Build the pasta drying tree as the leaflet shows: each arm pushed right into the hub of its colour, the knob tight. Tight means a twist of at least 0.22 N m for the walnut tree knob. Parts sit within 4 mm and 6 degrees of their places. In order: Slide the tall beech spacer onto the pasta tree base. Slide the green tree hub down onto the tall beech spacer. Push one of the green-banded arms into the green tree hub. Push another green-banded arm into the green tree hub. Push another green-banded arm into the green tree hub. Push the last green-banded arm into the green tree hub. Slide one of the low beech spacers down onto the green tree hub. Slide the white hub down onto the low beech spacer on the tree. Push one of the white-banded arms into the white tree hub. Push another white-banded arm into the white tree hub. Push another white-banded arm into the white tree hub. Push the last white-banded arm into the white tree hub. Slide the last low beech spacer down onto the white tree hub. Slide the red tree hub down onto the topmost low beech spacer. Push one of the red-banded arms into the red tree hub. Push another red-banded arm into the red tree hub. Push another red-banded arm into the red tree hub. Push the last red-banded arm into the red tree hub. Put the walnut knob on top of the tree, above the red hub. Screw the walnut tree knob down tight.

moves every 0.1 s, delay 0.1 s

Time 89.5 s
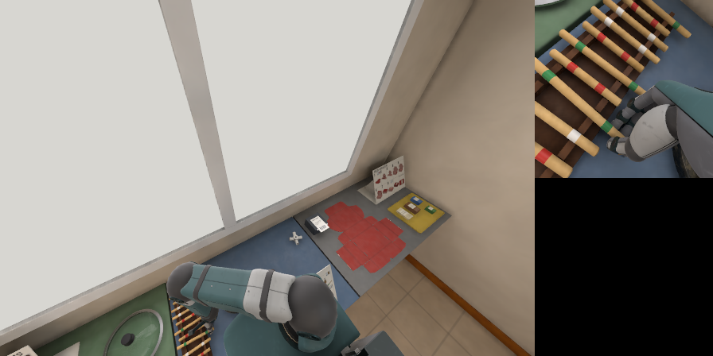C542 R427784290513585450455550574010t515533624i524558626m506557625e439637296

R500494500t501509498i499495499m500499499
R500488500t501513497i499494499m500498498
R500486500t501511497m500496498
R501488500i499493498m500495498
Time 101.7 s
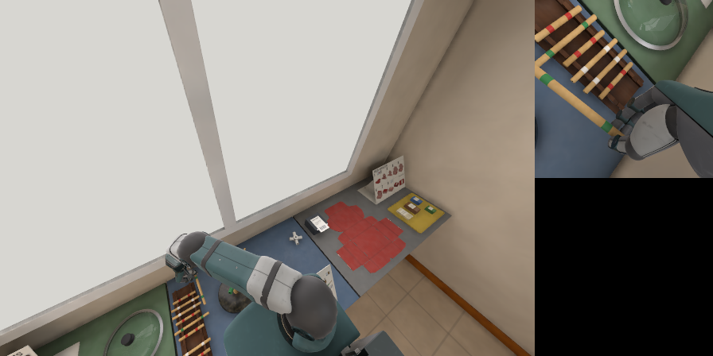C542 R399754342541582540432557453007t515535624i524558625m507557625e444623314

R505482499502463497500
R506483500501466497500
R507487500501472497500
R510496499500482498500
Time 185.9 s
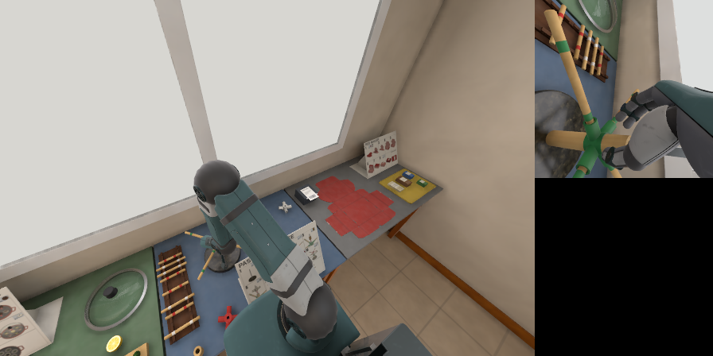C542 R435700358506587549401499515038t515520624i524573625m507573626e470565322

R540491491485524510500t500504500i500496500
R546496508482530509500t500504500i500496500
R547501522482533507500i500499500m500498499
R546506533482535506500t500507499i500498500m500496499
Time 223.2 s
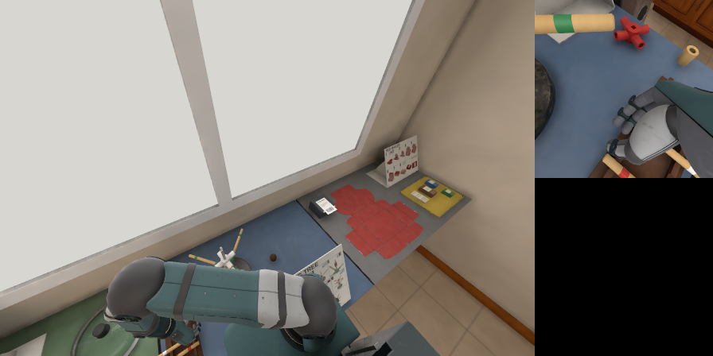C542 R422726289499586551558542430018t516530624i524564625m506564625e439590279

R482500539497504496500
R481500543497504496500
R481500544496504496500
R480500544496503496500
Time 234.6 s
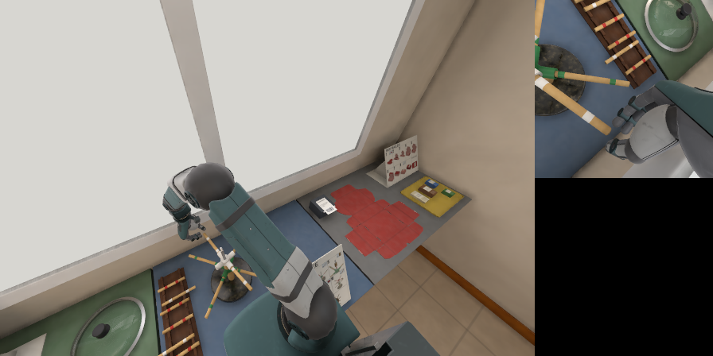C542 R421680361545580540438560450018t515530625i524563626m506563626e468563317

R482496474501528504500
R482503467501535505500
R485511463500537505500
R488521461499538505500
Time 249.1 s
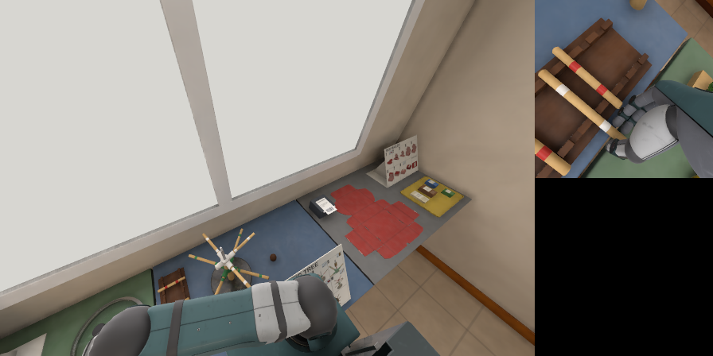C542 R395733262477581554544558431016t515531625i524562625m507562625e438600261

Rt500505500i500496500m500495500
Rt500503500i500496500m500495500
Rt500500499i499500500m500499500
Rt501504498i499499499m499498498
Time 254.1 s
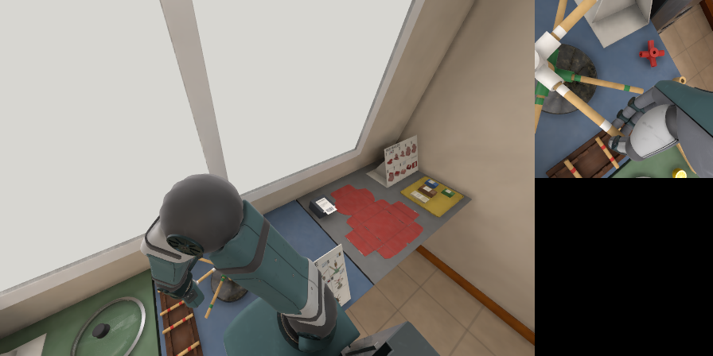C542 R428681305454577544552564443008t514535624i523559625m506558625e477545286

Rt501497500i500504500m500504500
hold
Rt500498500i500501500m500502500
hold
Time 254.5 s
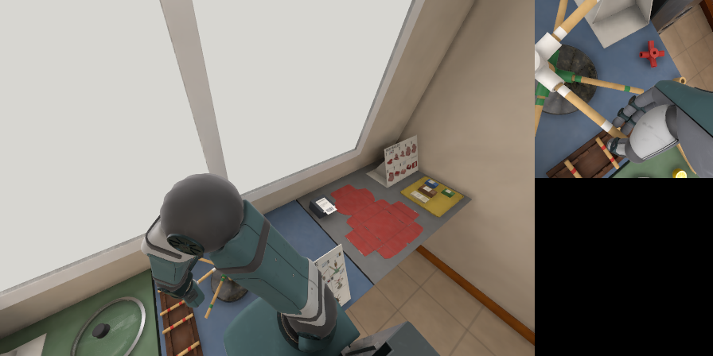C542 R428681305454577544552564443016t515531624i524563625m506563625e477545287

Ri500501500m500501500
Rt500499500
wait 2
R493499493500498500500
R487498486500496500500
R485498484500495500500
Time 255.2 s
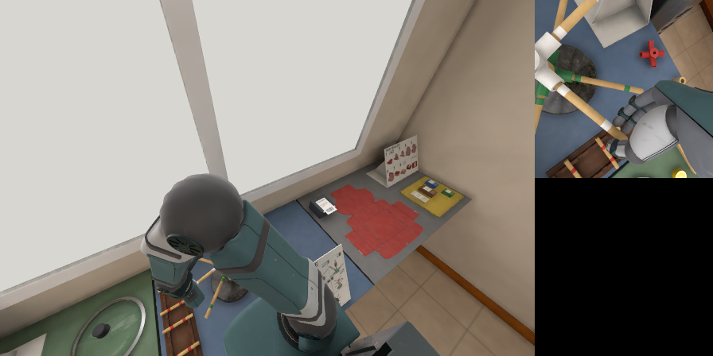C542 R426680303453577543553564444018t515530624i524564625m506563625e476545285

R487498487500495500500
R493499493
hold
hold
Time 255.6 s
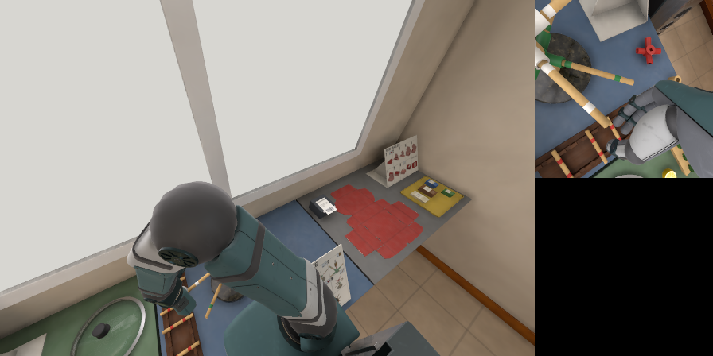C542 R422680299451577541556564447018t515530624i524564625m506563625e475546283

R500500500
B499500500
B490500500
B475500500
B460500500
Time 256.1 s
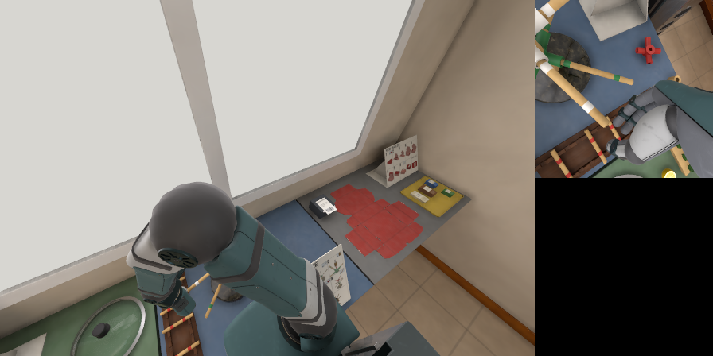C542 R422680298451577541556564447018t515530624i524564625m506563625e476546281

B452500500
B454500500
B464500499
B481500499
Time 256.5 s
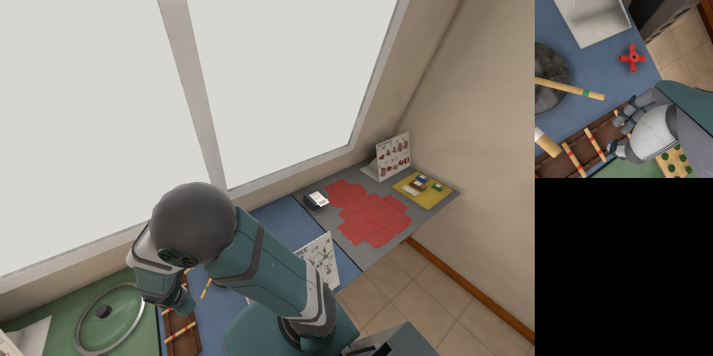C542 R422680299451577541556564447018t515530624i524564625m506563625e475546283

hold
hold
hold
hold
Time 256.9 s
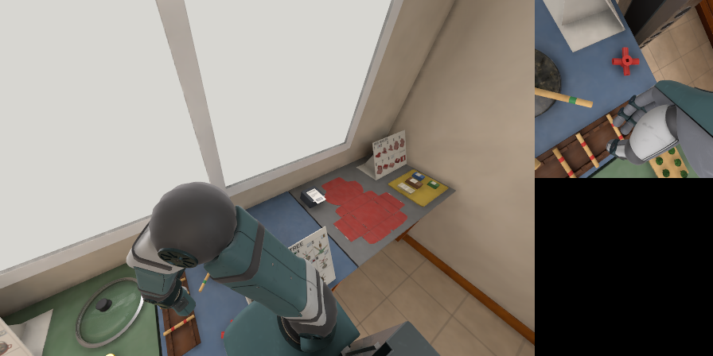C542 R422680298451577541556564447018t515530624i524564625m506563625e475546283

R501503493499513498500t500496500i500504500m500504500
R501508489498526495500t500487500i500513500m500513500
R500511486499535494500
R500511484500538494500
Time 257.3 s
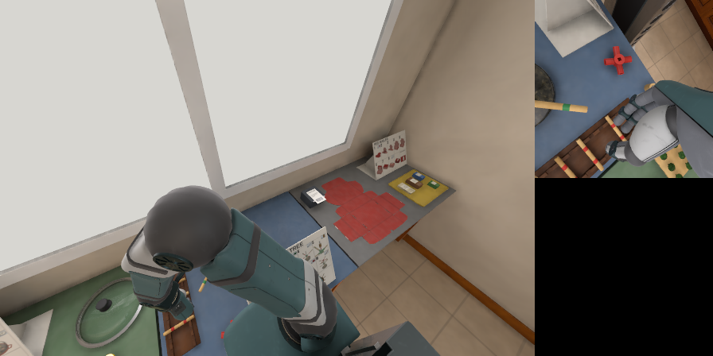C542 R423682296465579550544561434034t515523624i524572625m506572626e470548282

R501511484501540493500i500502500
R501512485502540493500
R500512487503541493500
R500512488504540494500
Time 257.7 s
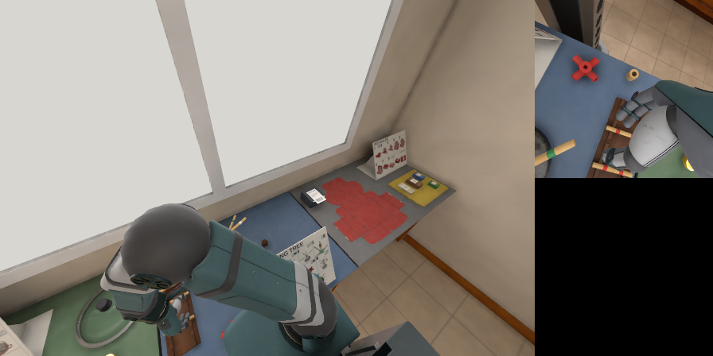C542 R424686290500580560512559420044t515518624i524576625m506576626e464553280

R500512488505540494500
R500512489506540494500
R500512489507540494500
R501512490508539494500
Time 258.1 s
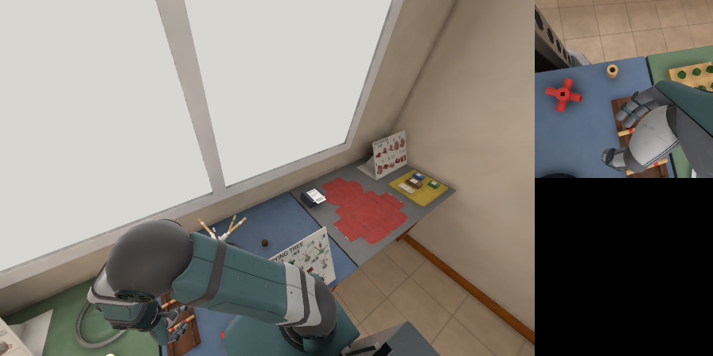C542 R426691285541574553474565429044t515518624i524576625m506576626e457560278

R502511491509539494500
R502511492509539494500
R502512492510539494500
R503512491511539494500
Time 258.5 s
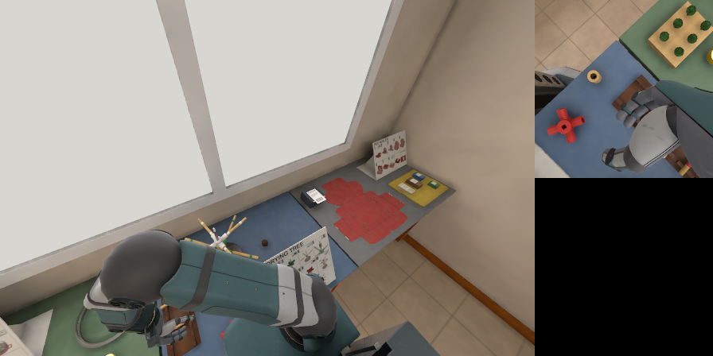C542 R428696279574563526446577465044t515518624i524576625m506576626e451568278

R503512491512539494500
R504511491513538494500
R504511491514538494500
R505511490515537494500
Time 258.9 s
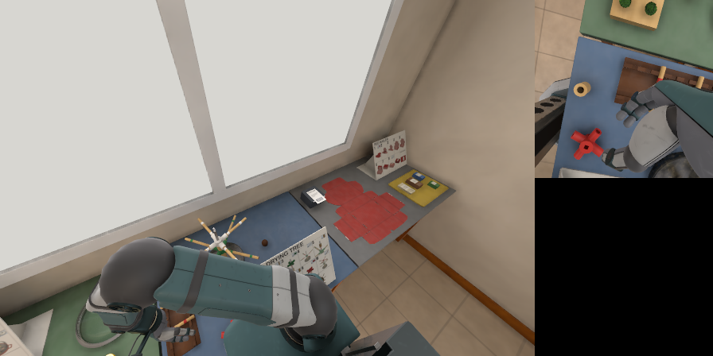C542 R429700274584554491447584510044t515518624i524576625m506576626e447573278

R505511490516537494500
R506511490517536494500
R506511489518536494500
R507511488520536494500
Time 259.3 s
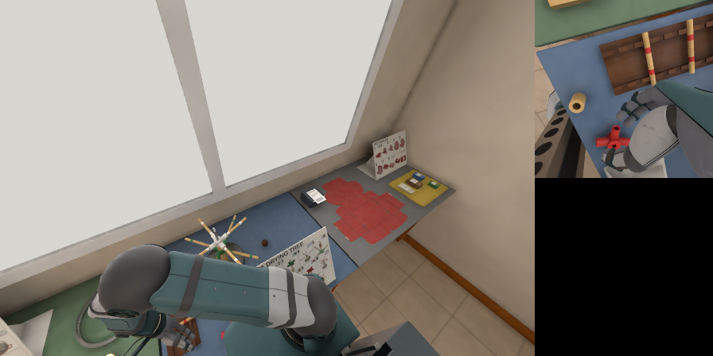C542 R431705269578552464468582548044t515518624i524576625m506576626e446576277

R507511487521535494500
R507510486522534494500
R507510486523533495500
R508510485525532495500
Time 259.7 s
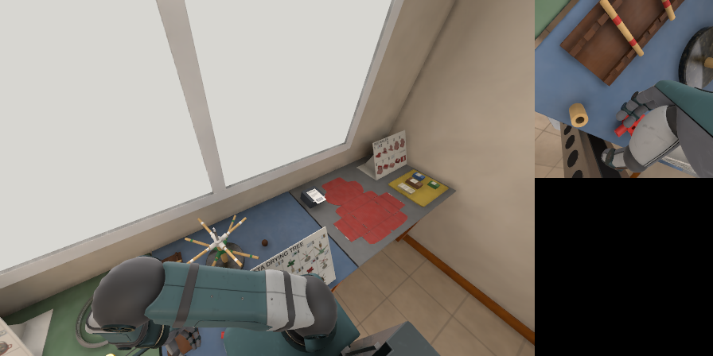C542 R433710263557561445511561579044t515518624i524576625m506576626e444580272

R508510484526531496500
R507510483528530497500
R507510483529529498500
R507510483529527499500
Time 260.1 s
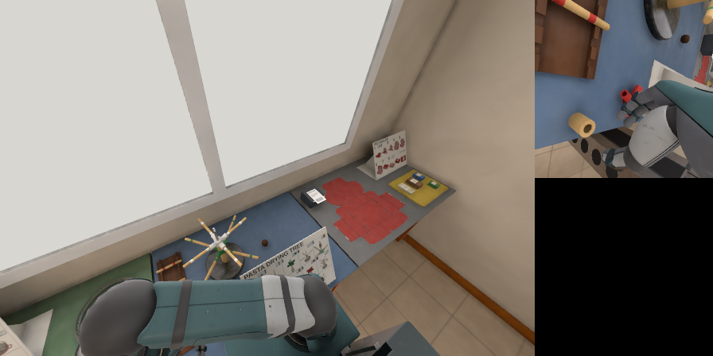C542 R435715256537579451550527582044t515518624i524576625m506576626e443584262

R506509486526522500500
R504507489521517500500
R502504494512510500500
hold
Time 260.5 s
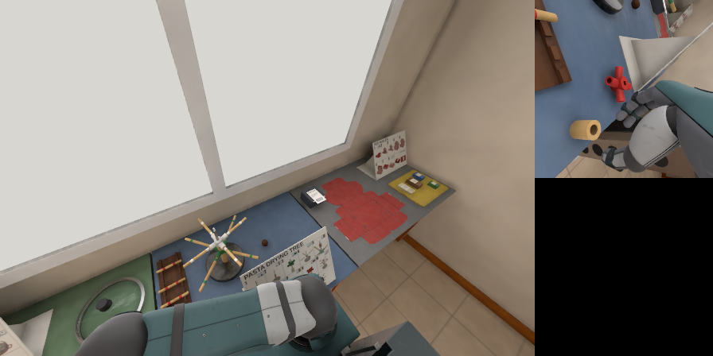C542 R437719251526592472573501569044t515518624i524576625m506576626e443589255

hold
hold
hold
hold
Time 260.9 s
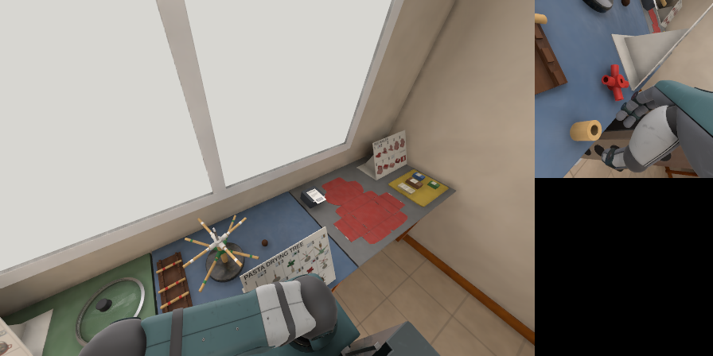C542 R437719251525593473573500568044t515518624i524576625m506576626e443589255

R499509503500501500500
R498518505500502500500
R497523505500502500500
R498523504
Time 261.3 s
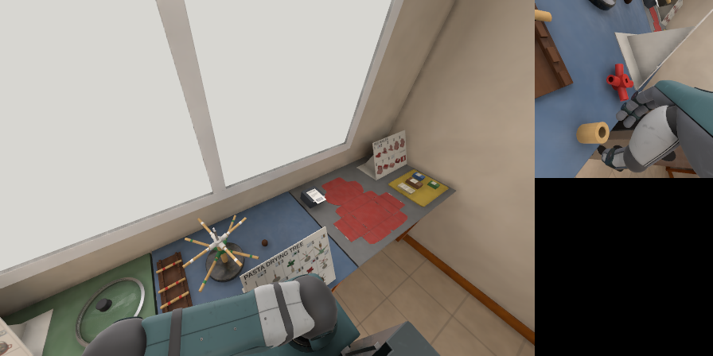C542 R436725253525593472575500566044t515518624i524576625m506576626e441595256

R500520502
R501516501
R500509500
hold
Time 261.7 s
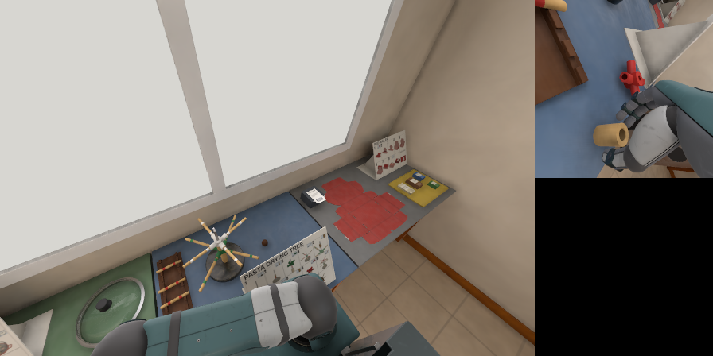C542 R436732253525593472575500566044t515518624i524576625m506576626e439601256

hold
Rt500505500i500496500m500495500
hold
Rt500505500i500496500m500495500
Rt500504500i500496500m500494500
